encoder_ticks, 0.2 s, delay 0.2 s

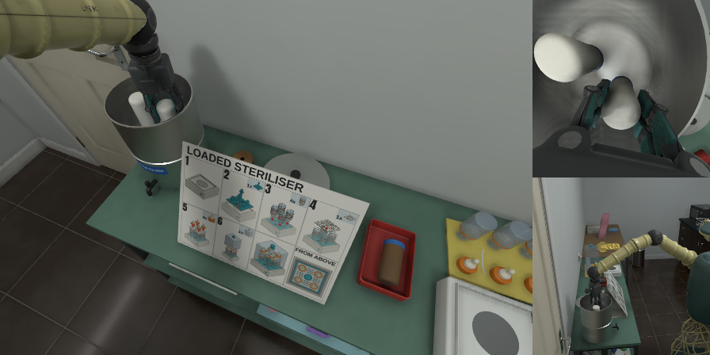R joints 130 -17 18 64 -3 -64 171, 871 136 238, 0 0 -100, 57 -82 0, 46. Torso joints 583. Camera 537 -348 715, 49 28 -83, 49 -87 0
3533,1853,2252,2779,2012,1315,3995,46,583

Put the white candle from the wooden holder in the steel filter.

3530,1853,2251,2776,2011,1309,3994,64,583
